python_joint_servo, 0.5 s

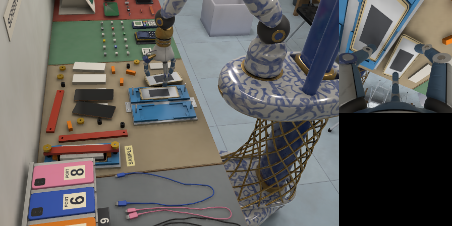R joints 3 35 -20 121 27 28 41, 423 -129 51, 0 1 -100, 9 -100 -1, 94, tips 0 -55 147, 48 27 146, -47 27 146. Torso joints 580. Base. Camera 670 1032 892, -19 -73 -66, -98 19 7
arm.servo_j([0.055, 0.616, -0.346, 2.120, 0.469, 0.482, 0.721])
arm.gripper.move(0.094)
arm.move_thumb(0.000, -0.055, 0.147)
arm.move_index(0.048, 0.027, 0.146)
arm.move_middle(-0.047, 0.027, 0.146)
torso.move(0.580)
base.move(0.000, 0.000, 0.000)

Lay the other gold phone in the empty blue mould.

arm.servo_j([0.214, 0.648, -0.311, 2.097, 0.446, 0.474, 0.536])
arm.gripper.move(0.095)
arm.move_middle(-0.048, 0.027, 0.146)
